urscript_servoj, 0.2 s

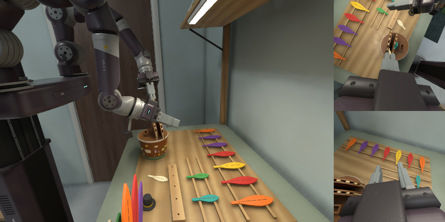R joints -11 33 53 99 -1 -66 -18, 505 -96 205, 85 18 -49, 35 -90 26, 40. L joints 4 -1 72 77 58 39 -127, 431 96 259, 17 -53 -83, -96 -28 -2, 2. Torso joints 877. Base. Camera 474 -621 413, 2 96 -30, 100 -5 -6
servoj([-0.1981, 0.5842, 0.9177, 1.7294, -0.0154, -1.1450, -0.3060]) # right
rq_move(147) # right
servoj([0.0725, -0.0125, 1.2577, 1.3363, 1.0169, 0.6847, -2.2195]) # left
rq_move(250) # left
set_torso([0.877])
set_base([0.000, 0.000, 0.0000])

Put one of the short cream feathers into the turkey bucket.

servoj([-0.0992, 0.6030, 0.8209, 1.6880, -0.0020, -0.7623, -0.2669]) # right
servoj([0.1008, 0.0389, 1.3018, 1.3170, 1.0640, 0.7066, -2.3555]) # left
rq_move(255) # left
